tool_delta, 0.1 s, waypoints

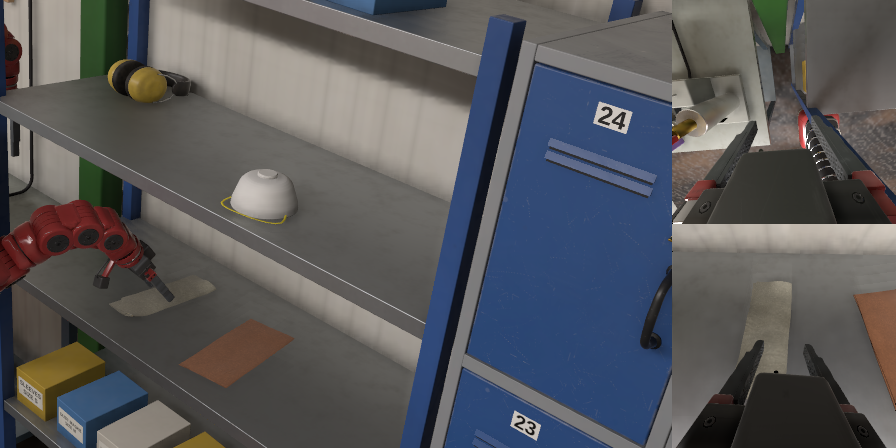R -257 1002 1680, 39 79 46, 72 4 -69, 58. L -679 821 1949, 0 100 0, 77 0 -64, 80. Camera 1057, 6 43 90, 99 -13 0

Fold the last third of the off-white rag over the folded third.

R517488547504501503500 L500501500500500500500
